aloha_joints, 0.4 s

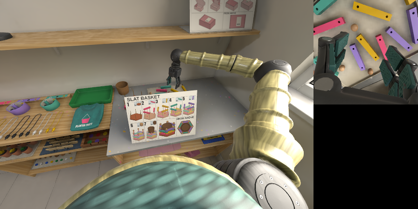R joints 102 61 75 99 -85 -85 -83, 749 -401 136, -1 0 -100, -87 -50 1, 72. Torso joints 588. Base. Head -20 47. Camera 125 -28 656, 64 -23 -73, -34 -94 0
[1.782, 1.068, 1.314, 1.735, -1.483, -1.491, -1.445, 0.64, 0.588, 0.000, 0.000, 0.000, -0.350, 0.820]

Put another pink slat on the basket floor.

[1.758, 1.126, 1.305, 1.807, -1.517, -1.466, -1.706, 0.21, 0.588, 0.000, 0.000, 0.000, -0.349, 0.820]
